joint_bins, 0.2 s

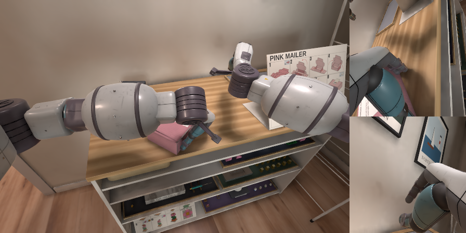R joints 99 42 -76 96 -15 -65 105, 981 -204 204, 82 -1 -57, 53 -36 77, 14, tips 21 34 153, 23 83 155, 9 54 93. L joints 102 31 -84 116 40 -81 46, 682 -41 27, 13 23 -96, -82 57 3, 119, tips 22 17 150, 30 -128 154, 6 -133 153. Torso joints 412. Base. Head 4 41. Camera 229 6 511, 75 5 -66, 7 -100 0

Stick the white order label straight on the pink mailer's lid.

128 128 128 128 128 128 128 32 128 128 128 128 128 128 128 128 128 129 134 128 127 131 133 123 255 128 128 128 128 128 128 128 128 128 127 128 128 128 128 128
